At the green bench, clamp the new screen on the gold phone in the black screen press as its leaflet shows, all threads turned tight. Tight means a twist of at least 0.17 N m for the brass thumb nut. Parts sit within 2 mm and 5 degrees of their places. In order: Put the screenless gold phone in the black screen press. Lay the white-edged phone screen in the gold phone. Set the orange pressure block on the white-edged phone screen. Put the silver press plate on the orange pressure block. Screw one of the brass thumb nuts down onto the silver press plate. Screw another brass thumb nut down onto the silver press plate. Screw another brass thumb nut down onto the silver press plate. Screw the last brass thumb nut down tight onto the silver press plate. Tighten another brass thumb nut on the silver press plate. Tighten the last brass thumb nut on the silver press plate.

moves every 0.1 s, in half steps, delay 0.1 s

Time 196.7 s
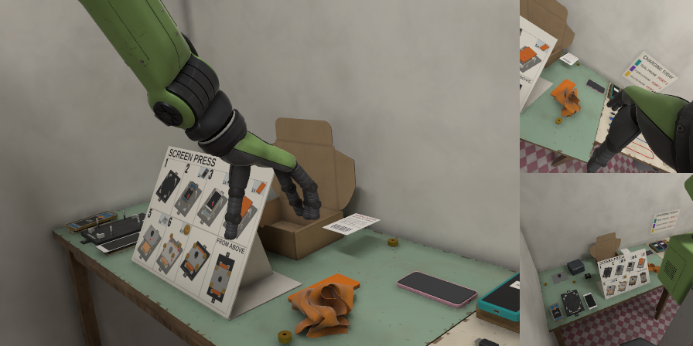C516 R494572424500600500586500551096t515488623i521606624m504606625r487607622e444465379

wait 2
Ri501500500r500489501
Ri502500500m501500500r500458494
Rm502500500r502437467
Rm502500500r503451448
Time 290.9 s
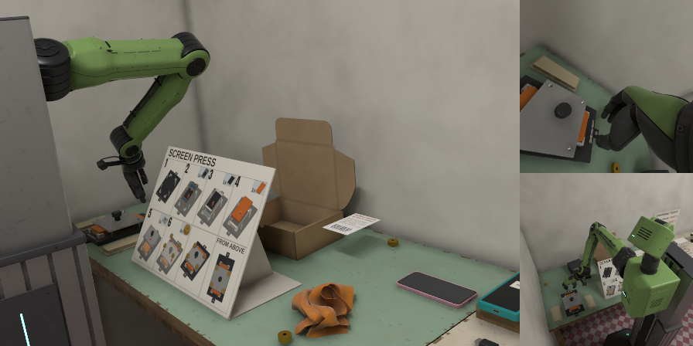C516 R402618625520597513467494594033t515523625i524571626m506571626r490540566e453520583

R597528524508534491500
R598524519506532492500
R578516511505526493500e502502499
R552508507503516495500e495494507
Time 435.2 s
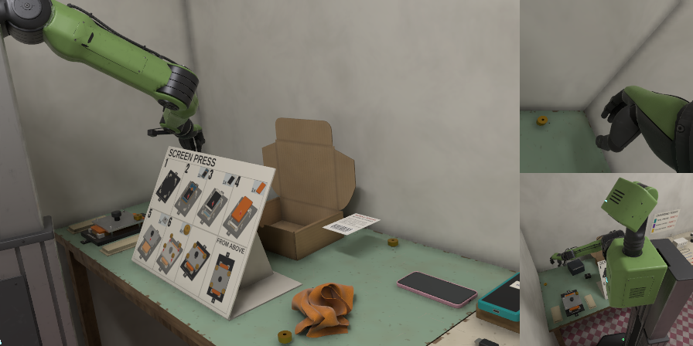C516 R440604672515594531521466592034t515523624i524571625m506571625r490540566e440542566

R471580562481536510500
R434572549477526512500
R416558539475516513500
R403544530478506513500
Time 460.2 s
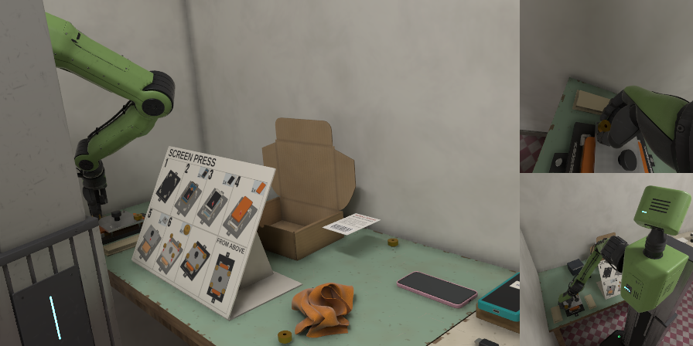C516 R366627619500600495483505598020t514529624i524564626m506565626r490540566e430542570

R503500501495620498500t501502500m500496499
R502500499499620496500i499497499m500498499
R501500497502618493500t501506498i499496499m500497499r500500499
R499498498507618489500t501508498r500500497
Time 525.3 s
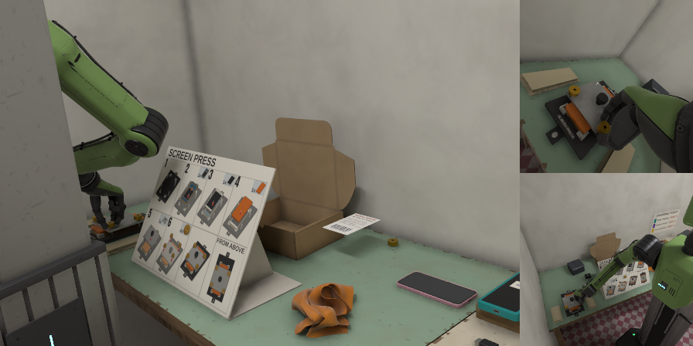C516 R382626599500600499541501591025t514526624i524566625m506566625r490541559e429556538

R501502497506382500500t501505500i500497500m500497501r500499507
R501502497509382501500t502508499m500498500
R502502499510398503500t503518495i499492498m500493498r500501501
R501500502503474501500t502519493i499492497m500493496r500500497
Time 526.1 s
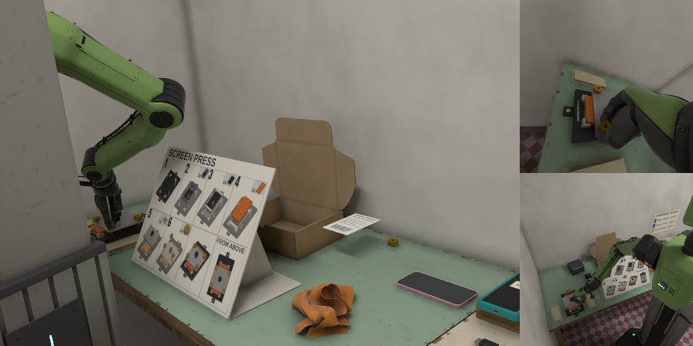C516 R382627599500600501497499600018t515531624i523563625m506564624r490540561e442542541

R499498504496622499500t501517495i499493498m500493498r500501497
R501498504497622499500
R501498502501620497500
R500498500506620494500t502516495i499495499r500501498
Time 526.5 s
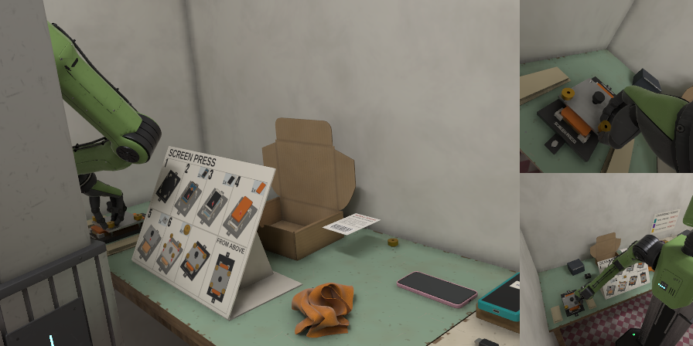C516 R381627599499600499573501569017t514531624i524562624m507563625r490541558e424559538

R497498499509614488500t503515496m499494498
R497498499507574489500t503513496i499496499r500501499
R497498499502530495500t503512497m500495498
Rt502509498
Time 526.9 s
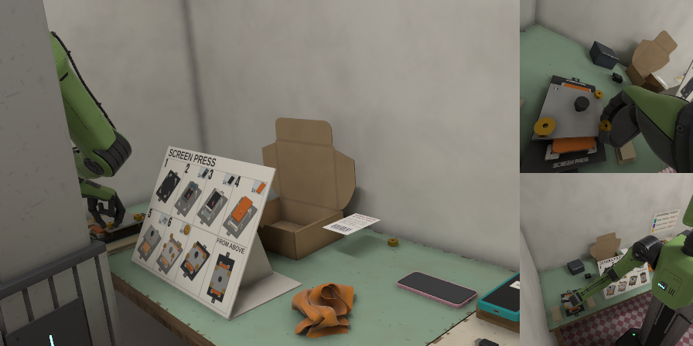C516 R381627599505600503599494512017t514532624i524563625m506564625r490542556e405566543

Rt502508498
R502500499498494501500t501506498i499496499m500496498
R503498501496456506500t500503500i500499500m500499500
R504498501493412511500t499500500i500501500m500501500
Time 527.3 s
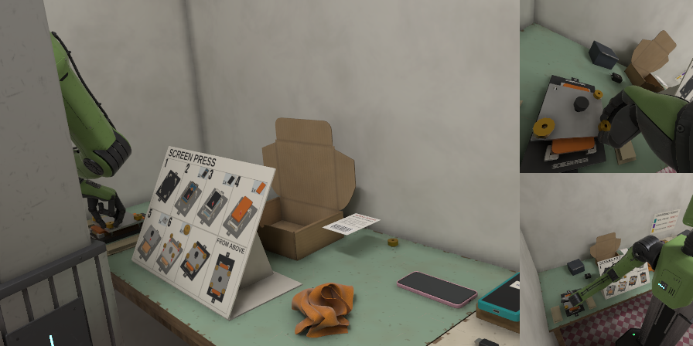C516 R381627599504600502597496523019t514531624i524564625m506564625r490543556e408565543

R504498501493386509500t500499500i500502500m500502500
R504500499495382504500t500499499i500503500m500503500
R502500499500382500500i500502500m500502500
R499502498504382501500
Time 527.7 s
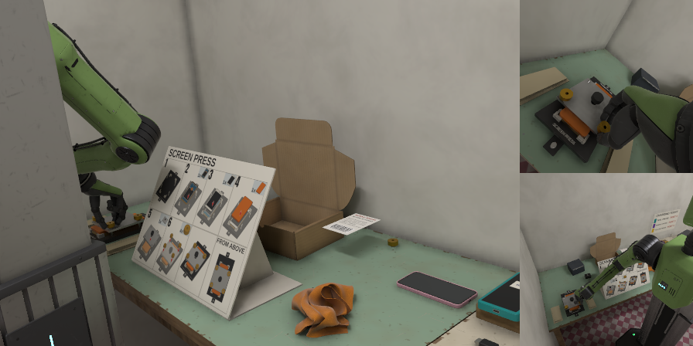C516 R382626599500600499558501581024t515528624i524566625m506567625r490543556e424559539

R499502498506382500500
R501502497506382500500t500499500i500496500m500496500r500498510
R500502500509384501500t501504500i500498500m500498500
R502502499510398503500t502515496i499494498m499494497r500499505
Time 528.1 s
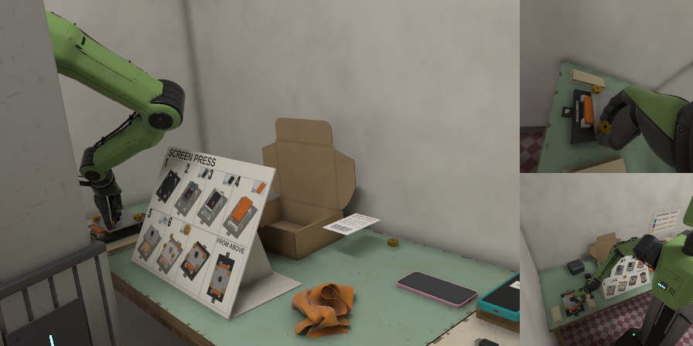C516 R382626599500600503479497598023t515527624i524565625m507565625r490541562e441543541

R500500500501476502500t503526491i498489496m499489495r500501498
R499498503494560500500t502523492r500500497
R498498505492608501500t501522492i499489497m500491497r500500497
R499498504492620501500r500500497
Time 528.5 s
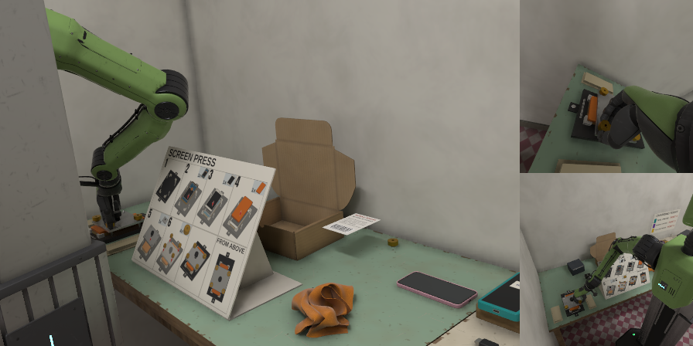C516 R382627599500600503477497597017t516531623i523563624m506563624r490541562e444538543

R499498504494622500500t501521492i499491497m500493497
R501498504496622499500t502519494i498493498m500494498r500501497
R501498502498620501500t502517495i498494498m500495498
R501498502501622497500t502515496i499495499m500496499r500501497
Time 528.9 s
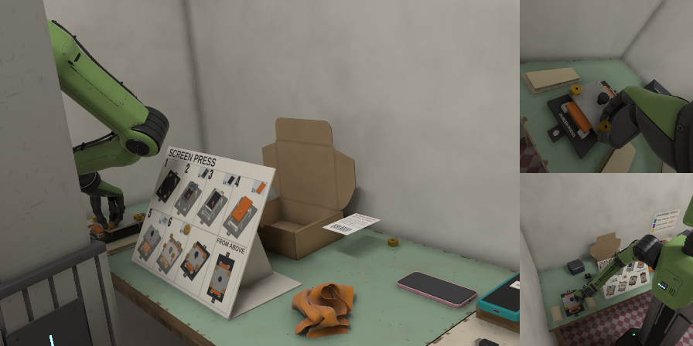C516 R381627599499600499557501582017t515531624i524562625m506563624r490542558e430556538

R500500500506622492500t502513496i499496499
R497500499507604489500t501509497i499497499m500497499
R500498500501526496500t501503499i500499499m500499499r500500501
R503498501496442506500t500499500i500500499m500500499
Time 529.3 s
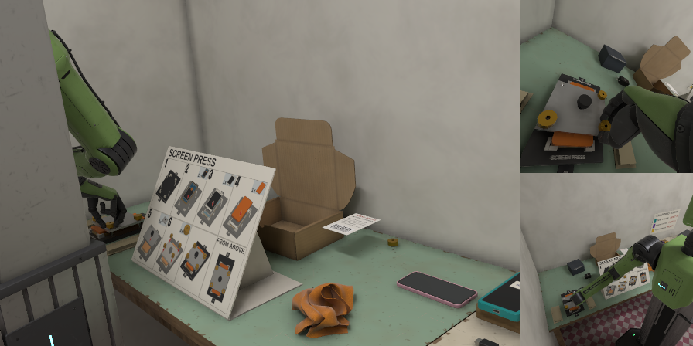C516 R381627599504600502598496522018t514532624i523564625m506565625r490542556e408565542

R506498500494394508500t500497501i500501500m500501500
R504500499496382506500t500498500i500502500m500502500
R502500499500380500500m500501500
R497500499502382499500m500499500
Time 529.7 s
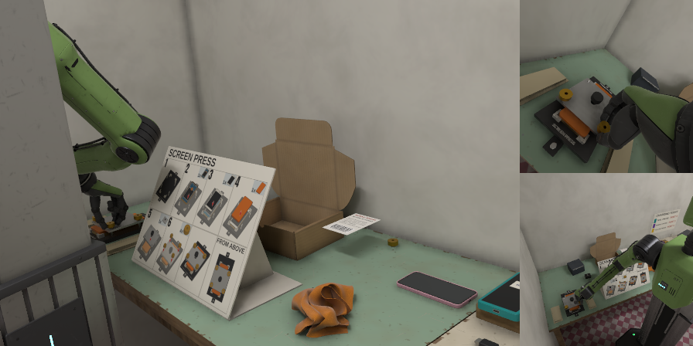C516 R382626599500600499559501581024t515527624i524565625m506566624r490542557e424559539

R499502498506382500500
R499502498506380500500i500499501m500498501r500498509
R501502497509382501500t500500501i500498501m500498501
R501500497510398503500t500500501i500500501m500501501
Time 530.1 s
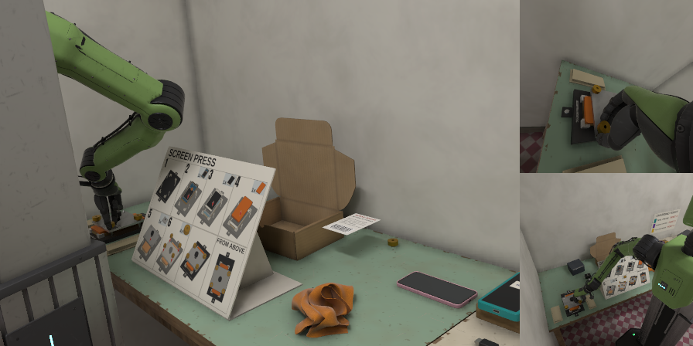C516 R382627599500600503479497598023t515527624i524565625m506564625r490540562e441543541

R500500500501474502500t501509498i500498499m500497499r500500501
R499500503494560500500t502518495i499494498m500493497r500500497
R496498501492608501500t502518495i499492498m500492497
R496496501492618501500t502515496i499494499m500495499r500500497
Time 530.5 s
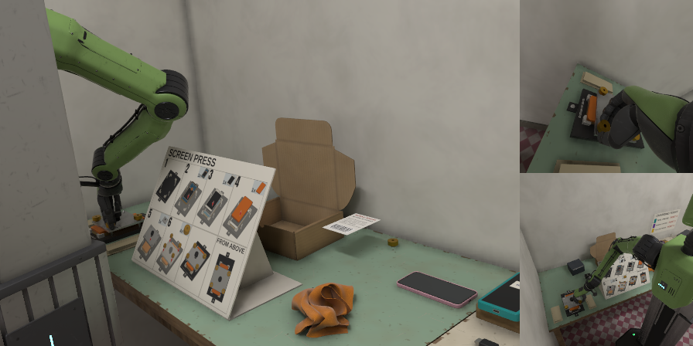C516 R382627599500600503477497597018t514530624i524563625m506562624r490540564e444538543

R497498503494620500500t503514496r500500497
R497498503496620501500t503512497m500496499r500500497
R499498503498620501500t503510498i499497499m500497499r500500497
R496498501501622497500t503508498i499498499m500498499r500501497
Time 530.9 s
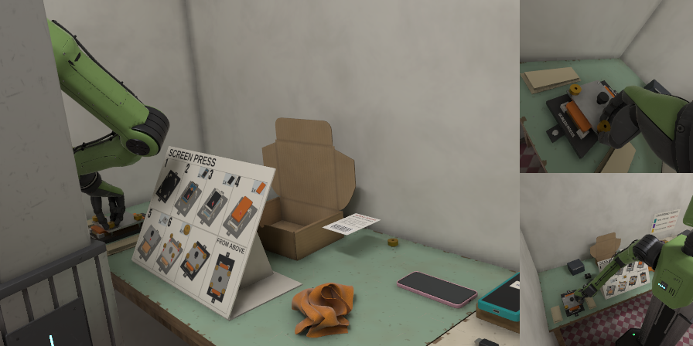C516 R382627599499600499557501582018t513530624i524563625m506562625r490540560e430555538

R496498501506622492500t503506499i500499500m500499500
R494498502509612488500t503504499i500500499m500500499r500502499
R496498499507572489500m500499499r500501501
R497498499502530495500t503503499i500499500m500498499r500500502
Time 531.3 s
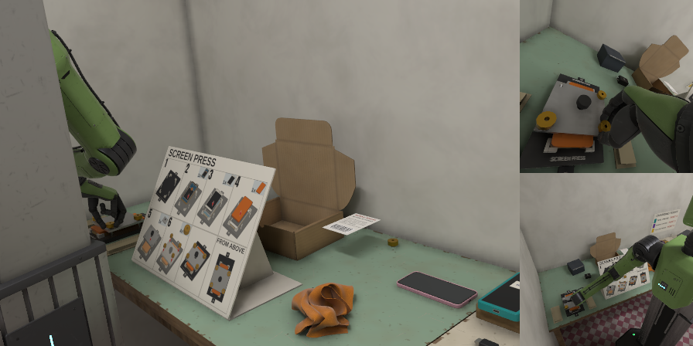C516 R381627599504600503598495517019t514530624i524564625m506565625r490542558e408565542

Rt502505499i499497500m500494498
Rt502510497i499494499m500492497
R500500500498494501500i499495499m500494498r500500499
R503500501496454506500t500503499i500499499m500499499r500500499
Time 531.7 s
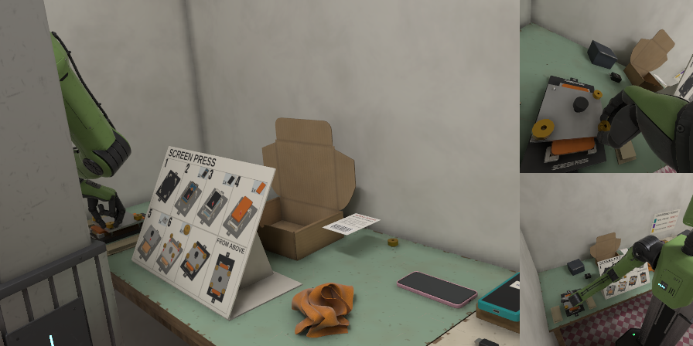C516 R381627599505600503599494512018t516530624i524563625m506563625r490542560e404566544

R503498503493412511500t499499500i500502500m500502500
R504498501493388509500t499497500i500503500m500503500
R502500499495382504500m500503500r500500501
R501502497500382500500
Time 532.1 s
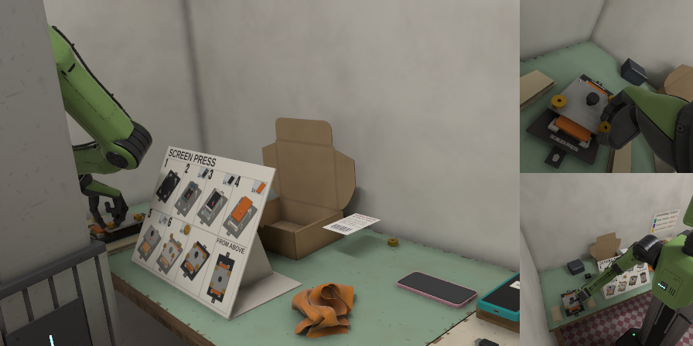C516 R382626599500600499574501567024t515527624i524566625m506566625r490542559e418562540

R499500498504382501500
R499500498506382500500
R501502497506382500500t500500501i500496500m500496500r500499506
R501504497509382501500t500500501
